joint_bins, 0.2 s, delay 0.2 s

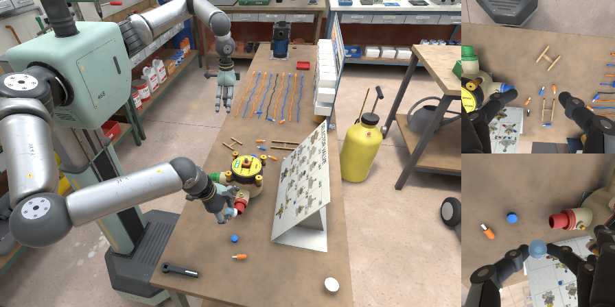R joints 67 51 -83 105 -56 -18 39, 561 -168 139, 30 31 -90, -12 95 28, 19, tips 0 -19 144, 23 81 144, 0 17 146, -23 78 145. L joints 112 58 -110 120 -83 9 60, 454 301 284, 0 0 -100, -1 100 0, 57, tips 0 38 145, 23 -103 129, 0 -36 147, -23 -103 129. Torso joints 819. Base. Camera 725 -681 857, -21 73 -65, 97 23 -5

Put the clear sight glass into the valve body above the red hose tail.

122 121 140 120 122 137 183 9 128 128 128 128 128 128 128 128 128 128 128 128 128 128 128 128 128 128 128 116 128 128 128 128 128 128 128 128 128 128 128 128 128 128 128 128
